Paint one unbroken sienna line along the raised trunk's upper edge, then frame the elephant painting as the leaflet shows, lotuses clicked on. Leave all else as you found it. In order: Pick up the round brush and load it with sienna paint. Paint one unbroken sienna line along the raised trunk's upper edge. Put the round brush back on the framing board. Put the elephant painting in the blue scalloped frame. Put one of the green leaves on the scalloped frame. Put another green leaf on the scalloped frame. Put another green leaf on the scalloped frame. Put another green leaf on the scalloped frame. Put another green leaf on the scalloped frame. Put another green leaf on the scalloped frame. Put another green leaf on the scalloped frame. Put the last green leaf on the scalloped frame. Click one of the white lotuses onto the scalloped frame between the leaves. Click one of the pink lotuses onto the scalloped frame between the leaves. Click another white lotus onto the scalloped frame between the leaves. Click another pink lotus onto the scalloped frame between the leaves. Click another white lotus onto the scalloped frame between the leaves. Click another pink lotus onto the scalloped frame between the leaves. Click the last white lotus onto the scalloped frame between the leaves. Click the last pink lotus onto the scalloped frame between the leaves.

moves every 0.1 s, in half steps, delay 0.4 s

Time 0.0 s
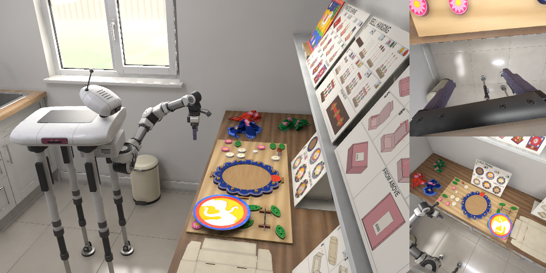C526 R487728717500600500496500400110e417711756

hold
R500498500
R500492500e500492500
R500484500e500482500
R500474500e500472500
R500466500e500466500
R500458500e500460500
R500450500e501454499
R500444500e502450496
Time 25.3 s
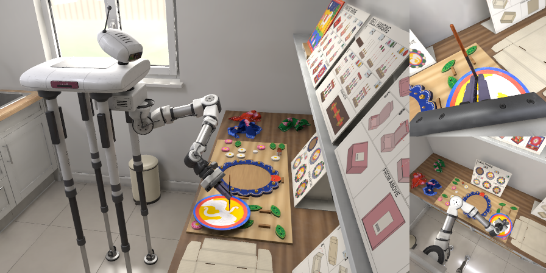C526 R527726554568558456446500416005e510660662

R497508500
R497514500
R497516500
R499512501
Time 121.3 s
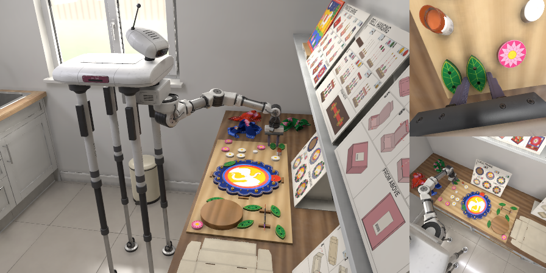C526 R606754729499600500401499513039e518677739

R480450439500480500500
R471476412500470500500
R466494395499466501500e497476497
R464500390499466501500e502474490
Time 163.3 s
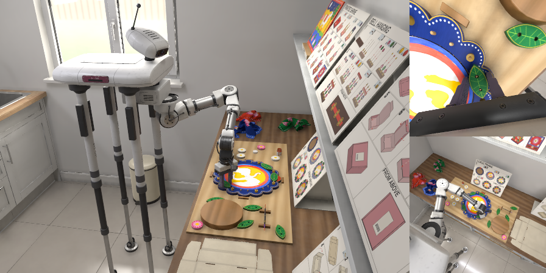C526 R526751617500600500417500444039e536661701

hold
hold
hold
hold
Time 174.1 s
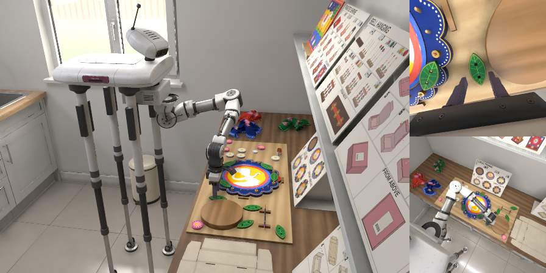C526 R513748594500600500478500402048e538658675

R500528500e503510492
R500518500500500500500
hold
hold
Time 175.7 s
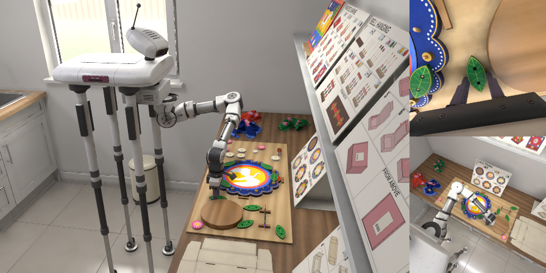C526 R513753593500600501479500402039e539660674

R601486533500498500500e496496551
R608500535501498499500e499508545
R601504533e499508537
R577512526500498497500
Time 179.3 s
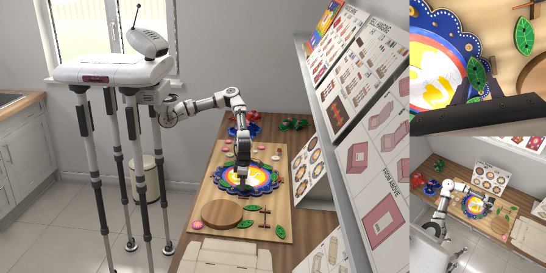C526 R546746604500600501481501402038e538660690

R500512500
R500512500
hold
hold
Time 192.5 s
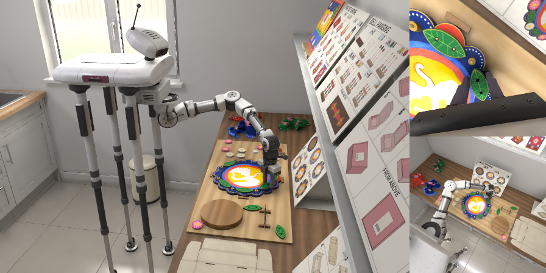C526 R578750611500600501556501417037e540665689

hold
hold
hold
hold
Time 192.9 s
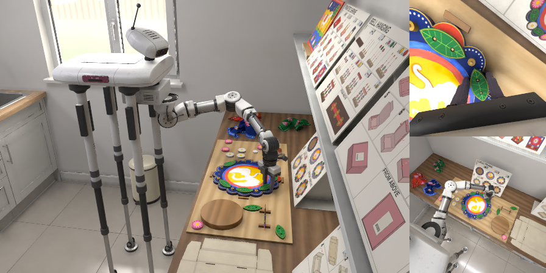C526 R578751611501600502556501417037e540665689

hold
hold
hold
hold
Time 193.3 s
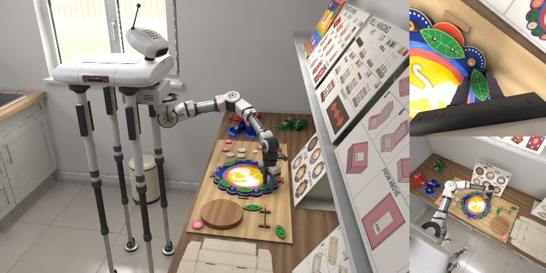C526 R578751611501600502556501417037e540665689

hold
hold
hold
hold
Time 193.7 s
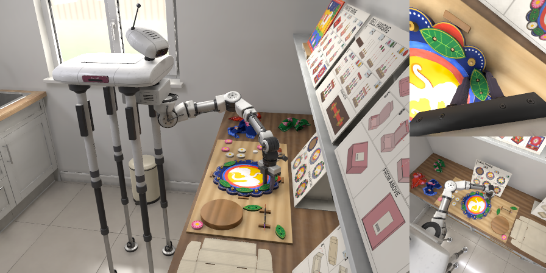C526 R578751611501600502556501417037e540665689

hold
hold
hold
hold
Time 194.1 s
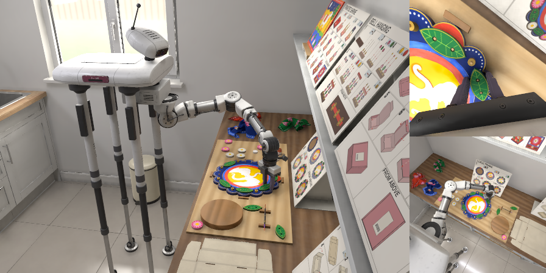C526 R578751611501600502556501417037e540665689

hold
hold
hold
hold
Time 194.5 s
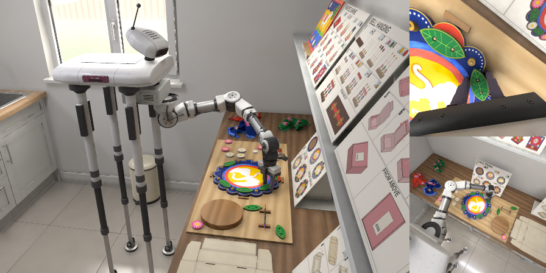C526 R578751611501600502556501417037e540665689

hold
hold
R500502500500500500510
hold
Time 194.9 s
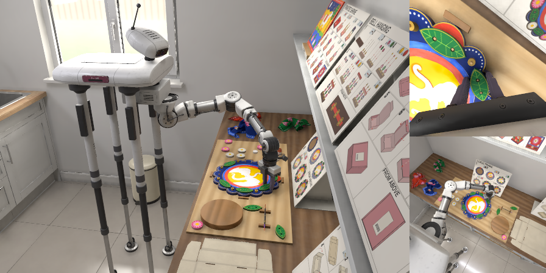C526 R578751611501600502556501417037e540665689

hold
hold
R500492497
R499476496500502500500
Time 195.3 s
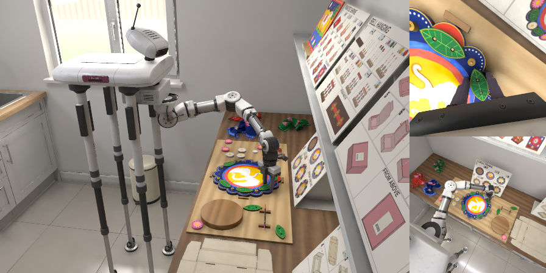C526 R578751611501600502556501417037e540665689

R490464484500508500505e496478493
R477460464500518500500e498476477
R465468443499528501500e501486463
R459482428499534501500e502496453
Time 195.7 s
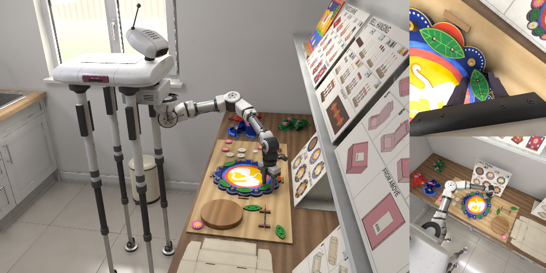C526 R578751611500600502556501417047e540665688

R455496424499538501500
R454500423500538500500
R454500423500538500500
R454500423500538500500e497506439
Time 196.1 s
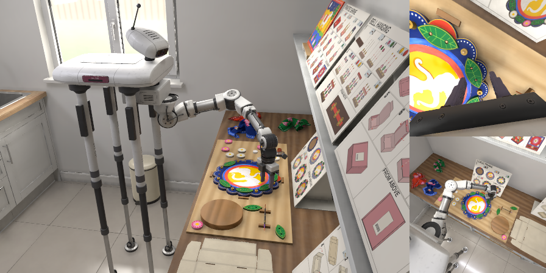C526 R574743605500600501547501411052e539661685

R454504425499534501500e496506438
R459512431499528501500
R465520443500522500500
R476526457500512500500
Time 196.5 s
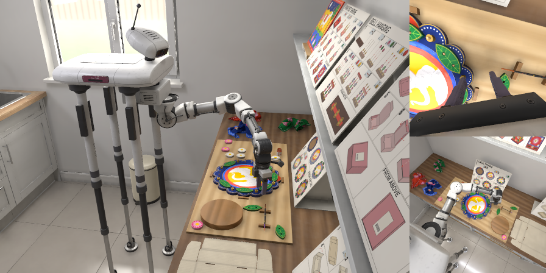C526 R565743589500600501522501402052e540663674

R484522474500504500500
R492514488
hold
hold
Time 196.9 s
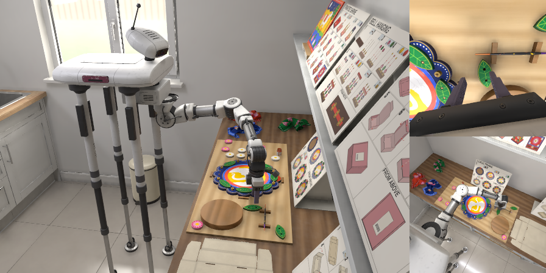C526 R556745575500600501500501400052e538667660

hold
hold
hold
hold
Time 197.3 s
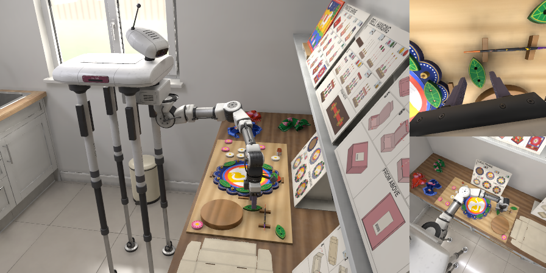C526 R554748572500600501499501400052e538668659

hold
hold
hold
hold
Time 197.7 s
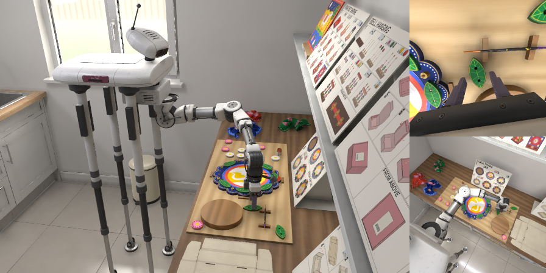C526 R554748572500600501499501400052e538668659

hold
hold
hold
hold
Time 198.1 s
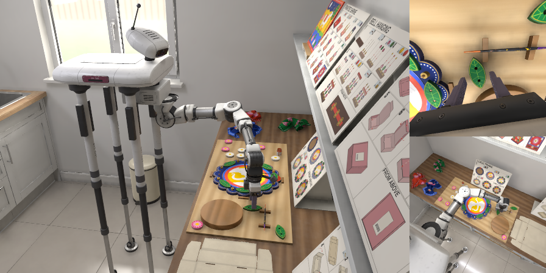C526 R554748572500600501499501400052e538668659

hold
hold
hold
hold
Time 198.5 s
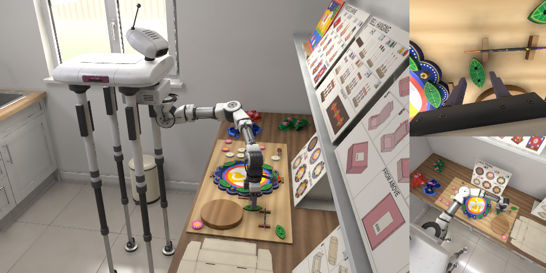C526 R554748572500600501499501400052e538668659

R500512500
R500524500
R500532500500502500500
R500528500
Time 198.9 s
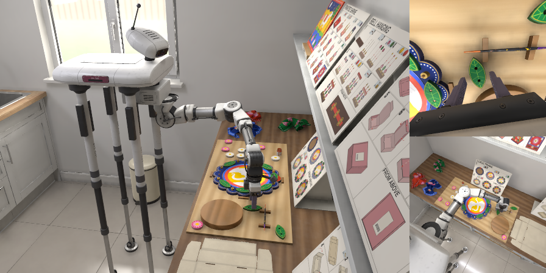C526 R554748572500600501499501400052e538668659

R500518500
hold
hold
R500500500500500500481
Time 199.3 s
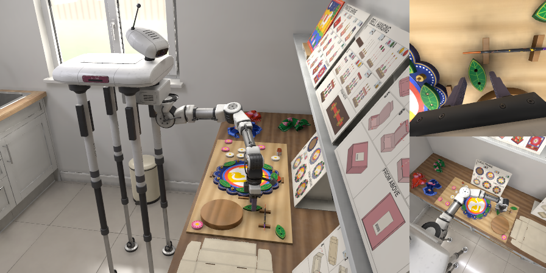C526 R554753572500600501499501400052e538671658

hold
hold
hold
hold
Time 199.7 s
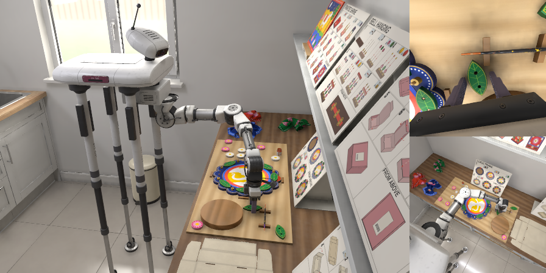C526 R554754572500600501498501400052e539672658

hold
R500496500e499490499
R500480500500500500493
R500462503500500500504
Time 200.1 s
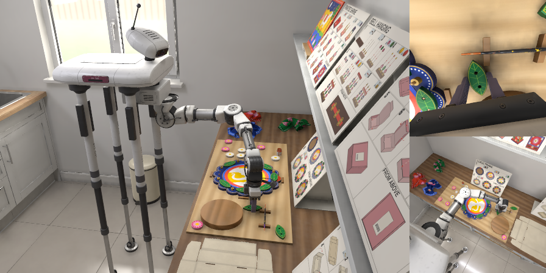C526 R554754572500600501498501400039e539672658

R501444524
R503440550500502500500
R507456582500504500500e504456582
R507482603500506500500e502464598
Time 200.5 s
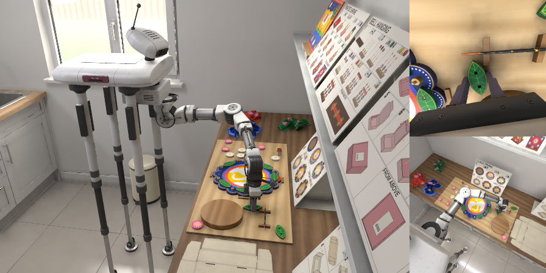C526 R554752572500600501498501400039e538669659

R507498615501506501500e499476606
R506500616501506501500e495486607
R507500615501506501500e488486606
R509500616500506500500e481486604
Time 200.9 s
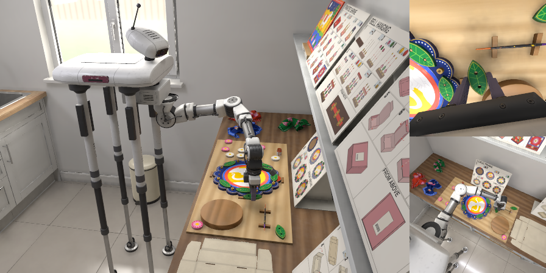C526 R555742581500600500497500400039e539663668

R509500616500506500500e475486601
R506500616501506501500e469486598
R506500616501506501500e464488595
R506500616501506501500e458492595
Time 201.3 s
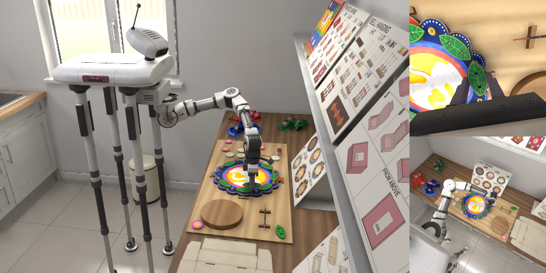C526 R556742604500600500493500400039e538659690

R509500616500506500500e453492592
R507500615500506500500e449490585
R507500615500506500500e444492581
R507500615500506500500e442496578
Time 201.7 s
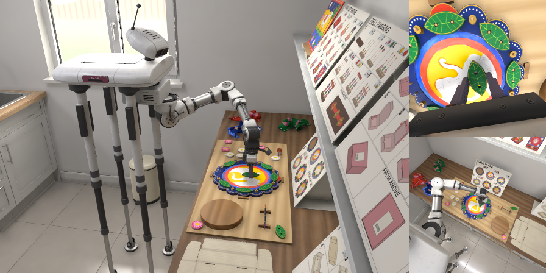C526 R558742631500600500488500401039e530656716

R506504608501506501500e445500569
R506510596e454502553
R504520571
R503524547501502499500
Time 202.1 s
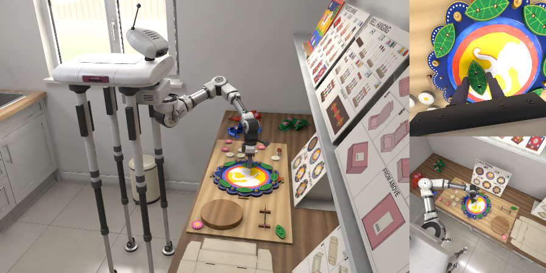C526 R560742654500600500484500401039e519655733

R502516523
R501506510
hold
hold
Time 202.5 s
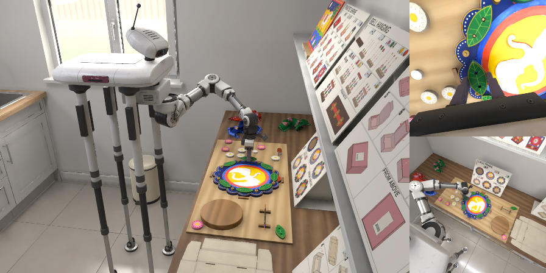C526 R561744671499600500482500402039e512655741

hold
hold
hold
hold
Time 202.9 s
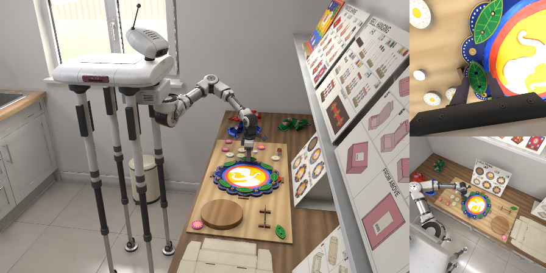C526 R562746674500600501481501402039e511656742

hold
hold
hold
hold
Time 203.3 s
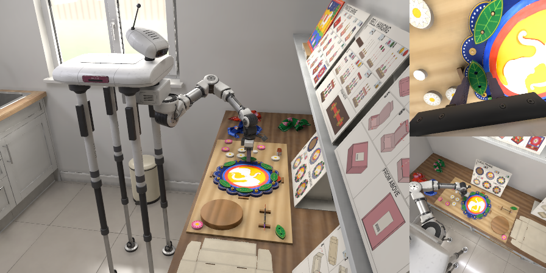C526 R562746674500600501481501402039e511656742

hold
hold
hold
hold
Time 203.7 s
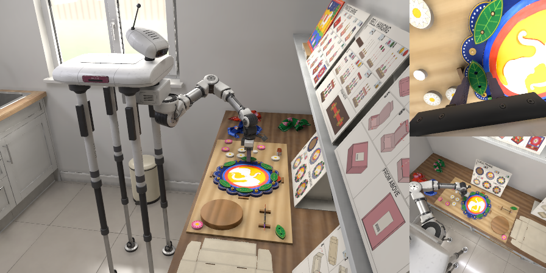C526 R562746673500600501481501402039e511656742

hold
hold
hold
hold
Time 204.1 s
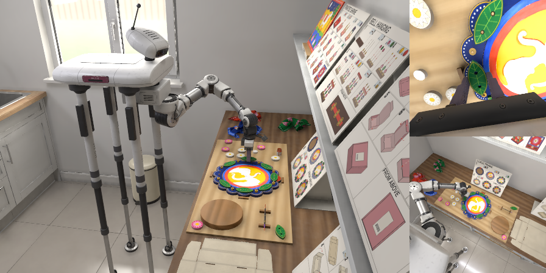C526 R562746674500600501481501402039e511656742

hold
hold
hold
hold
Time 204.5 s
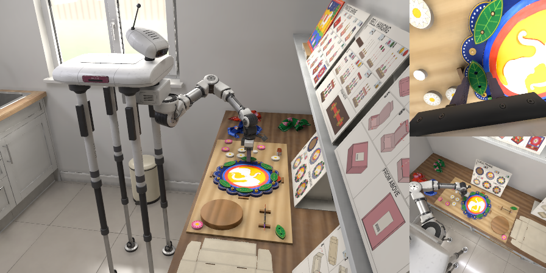C526 R562746673500600501481501402039e511656742

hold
R500504500
R500508500
R500512500
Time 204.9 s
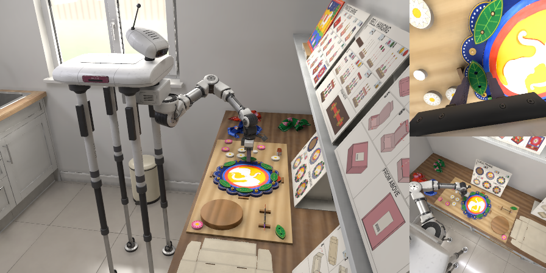C526 R562746674500600501481501402039e511656742

R500512500
R500514500
R500512500
R500512500
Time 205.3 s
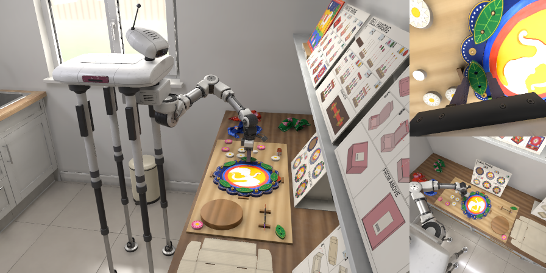C526 R562747674500600501481501402039e511657742

R500512500
R500510500
R500504500500500497500
R500502500
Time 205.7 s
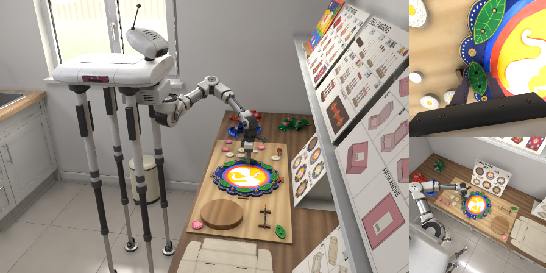C526 R562749674500600501481501402039e512659742

hold
hold
hold
hold
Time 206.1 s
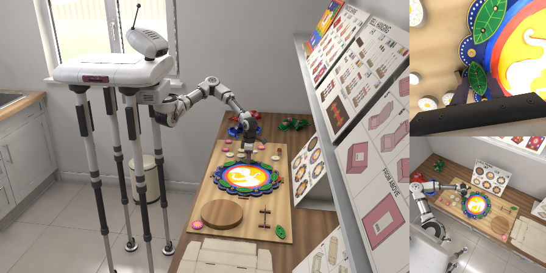C526 R561751673501600501481501402039e512659742

hold
hold
hold
hold
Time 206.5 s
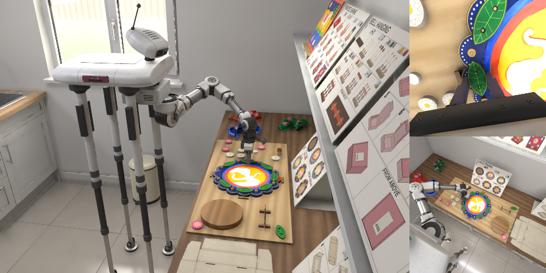C526 R562751673501600500481501402039e512659742

hold
hold
R500502500501500501510
hold
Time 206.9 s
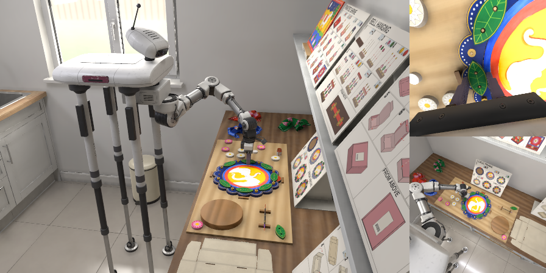C526 R562751673501600500481501402039e512659742

hold
hold
R500498500
R500486500
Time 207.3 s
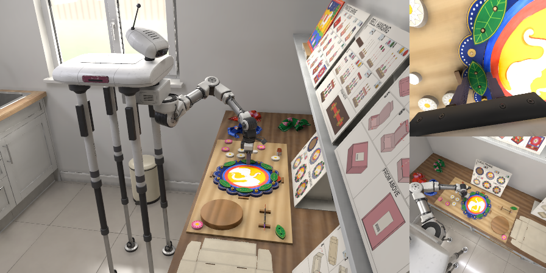C526 R562751673501600501481501402039e512659742

R500468500e493476498
R500448500
R500432500
R500436500e484486510
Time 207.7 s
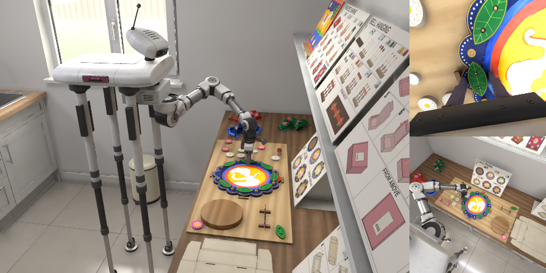C526 R562751673500600501481501402049e512659742

R500452500e488506514
R500474500e494514511
hold
hold
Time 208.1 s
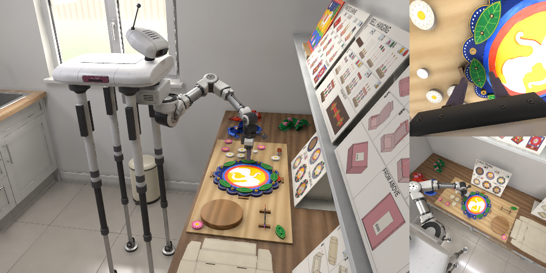C526 R562740673501600501481501402049e509653743

hold
hold
hold
hold
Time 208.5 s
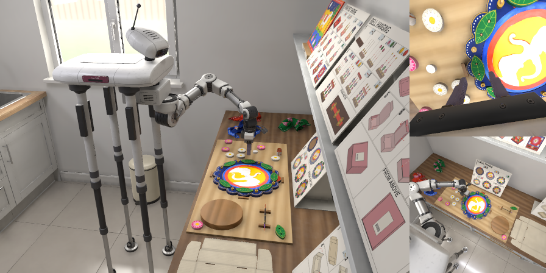C526 R562735674501600501481501402049e508655744

B500498500
B500493500
B500485500
B500477500
